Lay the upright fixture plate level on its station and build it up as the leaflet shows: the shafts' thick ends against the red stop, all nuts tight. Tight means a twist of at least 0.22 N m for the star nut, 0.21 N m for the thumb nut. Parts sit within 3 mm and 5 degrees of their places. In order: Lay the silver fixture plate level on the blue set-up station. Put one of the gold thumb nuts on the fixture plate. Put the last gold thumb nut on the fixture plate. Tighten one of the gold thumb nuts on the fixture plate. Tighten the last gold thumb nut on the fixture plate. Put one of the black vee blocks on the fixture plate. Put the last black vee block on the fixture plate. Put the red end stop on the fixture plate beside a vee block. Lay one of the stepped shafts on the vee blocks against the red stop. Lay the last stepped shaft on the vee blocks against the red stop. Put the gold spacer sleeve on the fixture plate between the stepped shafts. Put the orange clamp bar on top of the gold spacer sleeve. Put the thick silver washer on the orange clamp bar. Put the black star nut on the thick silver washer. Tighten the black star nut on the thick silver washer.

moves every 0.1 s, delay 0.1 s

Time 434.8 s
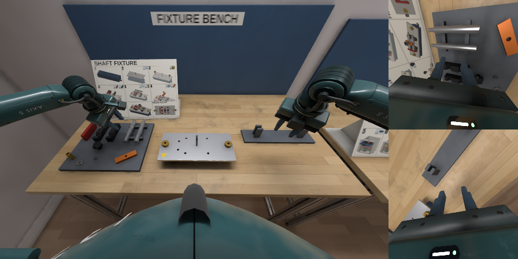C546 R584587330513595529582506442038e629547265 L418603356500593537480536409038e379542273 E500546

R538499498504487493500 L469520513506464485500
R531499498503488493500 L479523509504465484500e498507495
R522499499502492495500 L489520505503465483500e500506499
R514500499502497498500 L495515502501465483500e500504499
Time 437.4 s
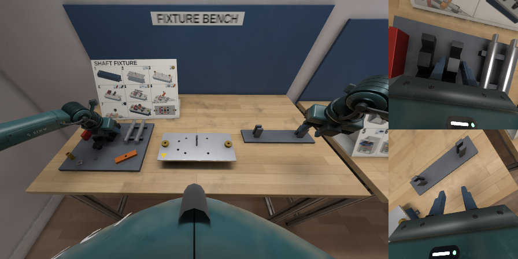C546 R602587329517591538591500459038e635542247 L405622361501589545600501497038e377552269 E500546

hold
hold
hold
hold
L501489499
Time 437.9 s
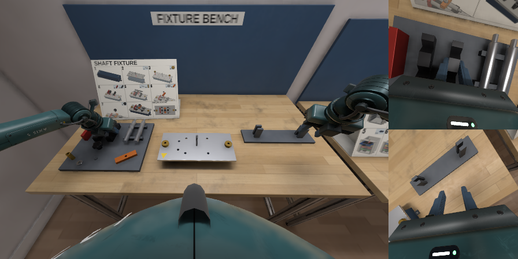C546 R602587329517591538591500459038e635542247 L405622361501590545600501497023e377552269 E500546

L505476499
L515464497
L524459494e499485502
L530458492
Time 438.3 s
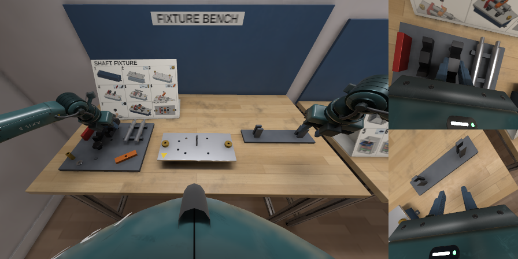C546 R602587329517591538591500459038e635542247 L410611359501589545600501497023e376549268 E500546

L533459492
L537462492
L540468491
L545479489
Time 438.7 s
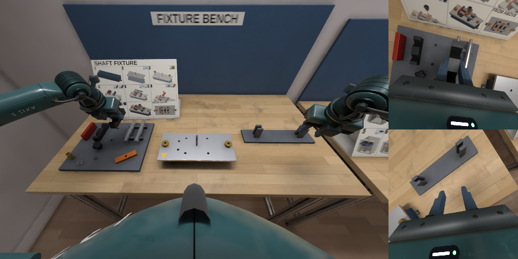C546 R602587329517591538591500459038e635542247 L425594356500589545600501498023e377544271 E500546

L550490488
L552496488
L552498488e523499528
L552500488e526499529
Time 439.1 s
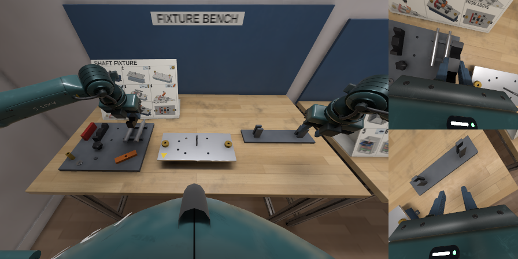C546 R602587329517591538591500459038e635542247 L446590351500589545600501498023e383543280 E500546

L552500487e529500529
L552501487499500500500e532501529
L553499487e537501529
L552500488e539499527
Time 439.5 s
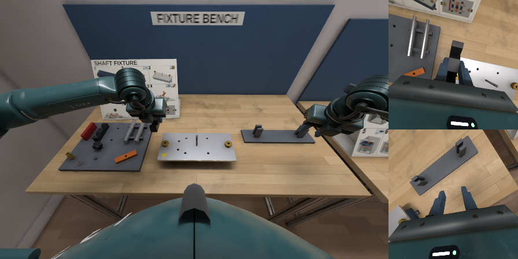C546 R602587329517591538591500459038e635542247 L469589345500590544600501498023e396543293 E500546

L552499488e540501524
L552499488e544502522
L552500487e546501519
L552500487e547499516
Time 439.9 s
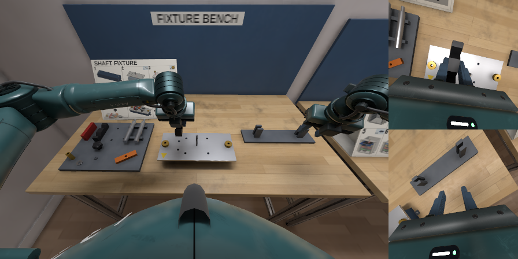C546 R602587329517591538591500459038e635542247 L489589340501590544600500498023e414543304 E500546

L551502488
L545512489
L537523491
L522530495
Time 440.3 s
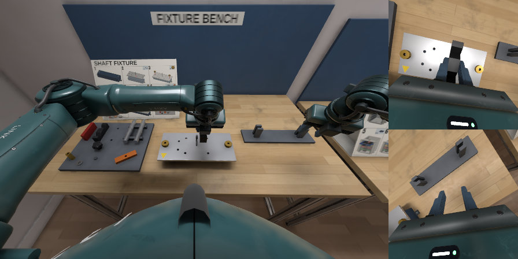C546 R602587329517591538591500459038e635542247 L513593334500590544600501498023e435544309 E500546

L508531498
L500524500
L499516500
L500509500
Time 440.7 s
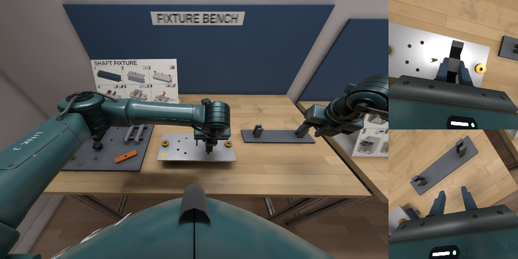C546 R602587329517591538591500459038e635542247 L516605334501590544600500498023e440551309 E500546

L500504500
hold
hold
hold
hold
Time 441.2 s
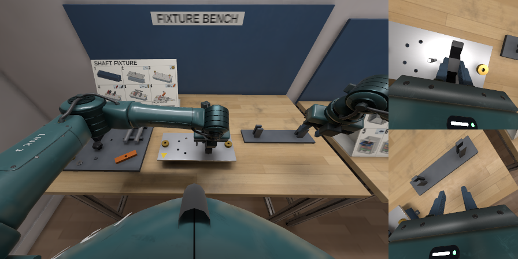C546 R602587329517591538591500459038e635542247 L516606334501590544600500498023e440552309 E500546

hold
L500501500
L501503500
L501505501
L500505501
L500505500
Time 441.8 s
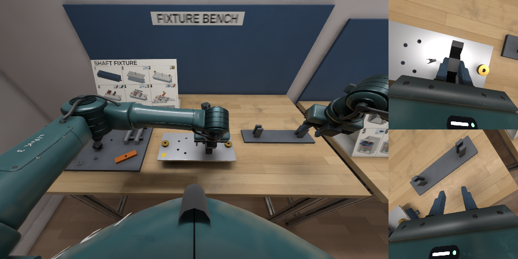C546 R602587329517591538591500459038e635542247 L517608334501590544600500498023e441553309 E500546

L500505500
L500505500
L500506500
L500504500
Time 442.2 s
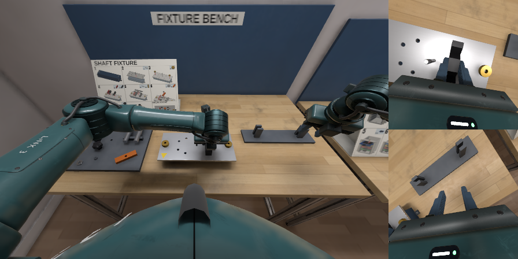C546 R602587329517591538591500459038e635542247 L517610334501590544600500498023e441554308 E500546

L500499500
hold
hold
hold
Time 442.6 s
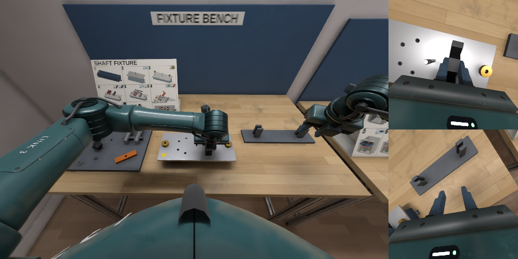C546 R602587329517591538591500459038e635542247 L517610334501590544600500498023e441554308 E500546

hold
hold
L500500500501500500514
L500500500501500500509
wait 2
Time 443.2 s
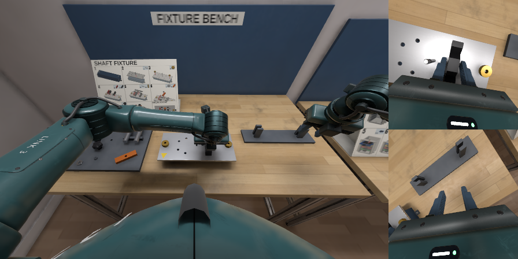C546 R602587329517591538591500459038e635542247 L517610334501589545600500498032e441554308 E500546

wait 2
L500486500
L499471500
L494459500
L487456502500500500506
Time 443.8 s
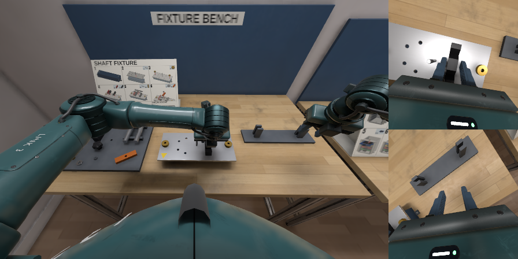C546 R602587329517591538591500459038e635542247 L516604334501589545600500498032e440551309 E500546

L471468506
L456484509
L449494510
L447498511
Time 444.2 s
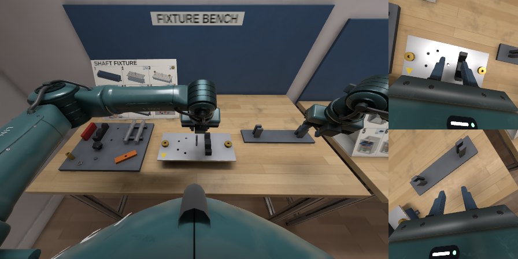C546 R602587329517591538591500459038e635542247 L504591336501589545600500498038e428545308 E500546

L447501511
L448501510
L448500510
L448500511e458495473
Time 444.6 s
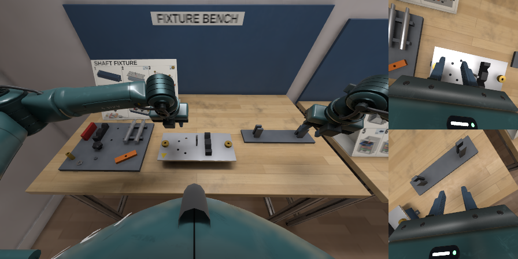C546 R602587329517591538591500459038e635542247 L482590341501589545600500498038e407545300 E500546

L448500511
L448500511
L448500511
L448500510
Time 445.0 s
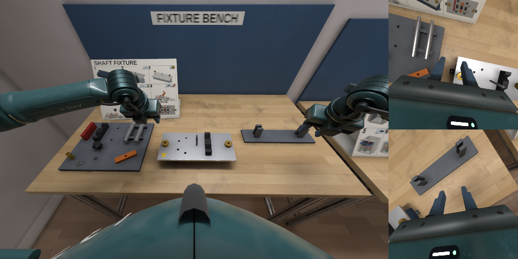C546 R602586329517591538591500459038e635542247 L462590345501589545600500498038e390543288 E500546

L447500510
L447500511501500500500
L448500511e483496474
L448500511e486496476
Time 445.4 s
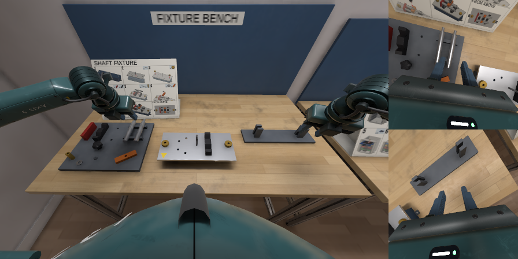C546 R602586329517591538591500459038e635542247 L438590350501589545600500498038e380543274 E500546

L448501511e488497478
L449505510
L452515510
L456525510
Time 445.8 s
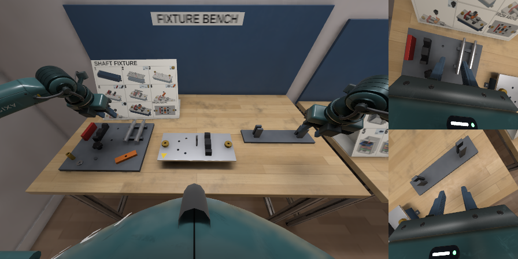C546 R602587329517591538591500459038e635542247 L413591355501589545600500497038e374542265 E500546

L462533509
L468536507
L474533505
L480527504501499500500
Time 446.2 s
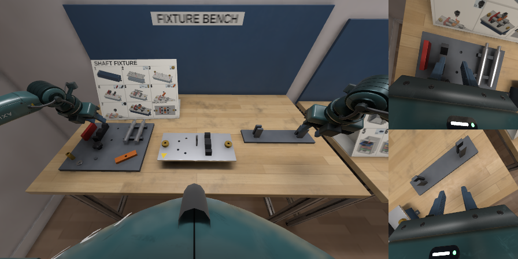C546 R602587329517591538591500459038e635542247 L396605359501589545600500497038e373545263 E500546

L489520503
L496514501
L499508500
hold
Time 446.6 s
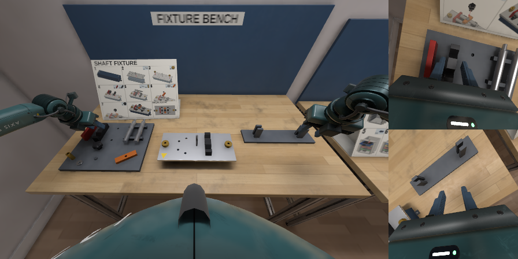C546 R602587329517591538591500459038e635542247 L390614360501589546600500498038e374548263 E500546

L500501500
hold
hold
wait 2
L500507501500501501500
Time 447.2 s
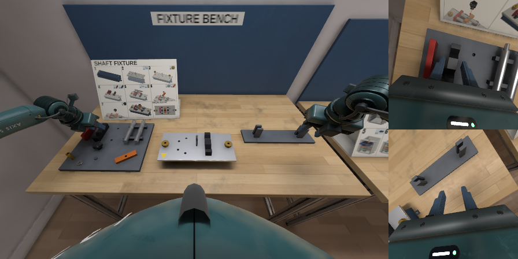C546 R602587329517591538591500459038e635542247 L390615360500589546600500498038e374548263 E500546

L500515501499501501500
L500517501
L500513501
L499508500
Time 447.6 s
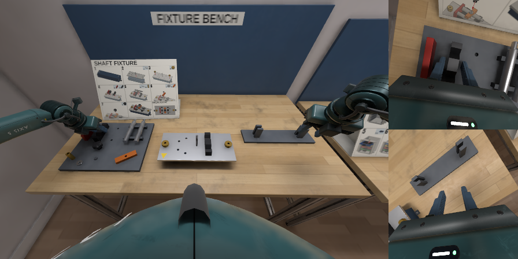C546 R602587329517591538591500459038e635542247 L390621361500589545600501497038e375550265 E500546

hold
hold
L501499500500500500462
hold
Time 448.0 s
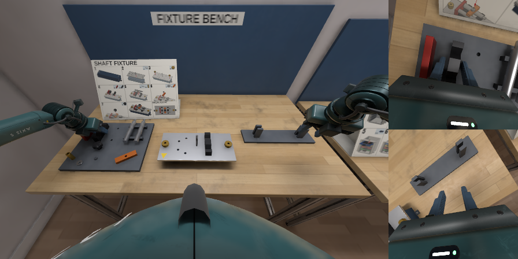C546 R602587329517591538591500459038e635542247 L390622361500589545600501497038e375551265 E500546

L500500500
hold
hold
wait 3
L501489499
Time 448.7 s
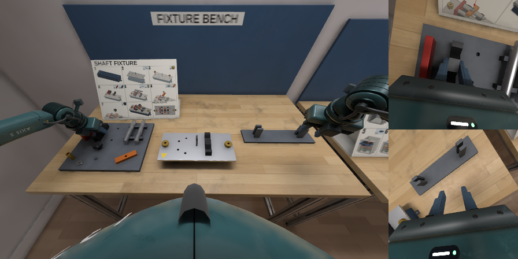C546 R602587329517591538591500459038e635542247 L390622361500589545600501497023e375551265 E500546

L504476498
L515464496
L526460494
L537464491e499488501
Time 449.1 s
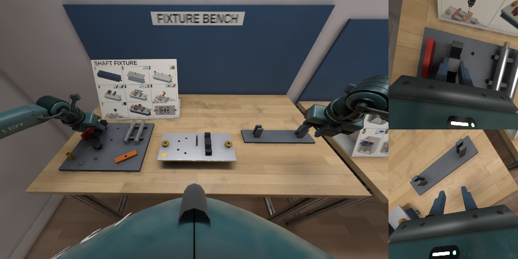C546 R602587329517591538591500459038e636542247 L393613360500589545600501497023e374548263 E500546

L543473489e501491504
L549485488e503495508
L552494488
L553499487
